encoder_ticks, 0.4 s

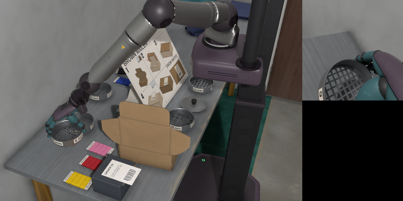R joints -57 72 -27 73 -117 -7 152, 569 414 85, 0 0 -100, 92 40 0, 96, tips 17 -21 118, 22 110 122, 4 109 125, -13 106 122, -28 103 103. Torso joints 822. Base. Camera -8 1267 956, 22 -77 -59, -96 -27 -1
1399,2867,1743,2883,711,1964,3777,96,17,-21,118,22,110,122,4,109,125,-13,106,122,-28,103,103,822,0,0,2048

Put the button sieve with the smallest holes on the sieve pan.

1313,2842,1555,3027,835,1906,3884,96,13,-9,121,20,97,126,4,101,126,-12,102,123,-28,103,103,822,0,0,2048
